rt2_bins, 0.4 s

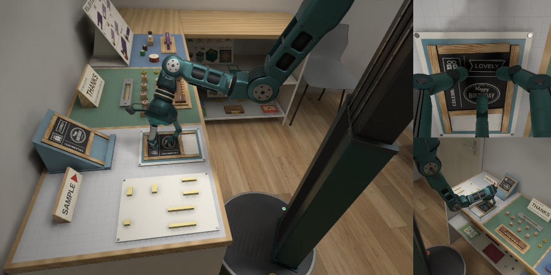R 469 157 876, 7 3 -100, -1 -100 -4, 47, tips 0 -32 152, 28 16 152, -27 15 151. Base. Camera 152 683 1456, 21 -70 -68, -94 -35 7

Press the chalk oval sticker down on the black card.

0 127 128 136 128 128 128 172 128 128 128 128 128 128 127 129 129 128 128 128
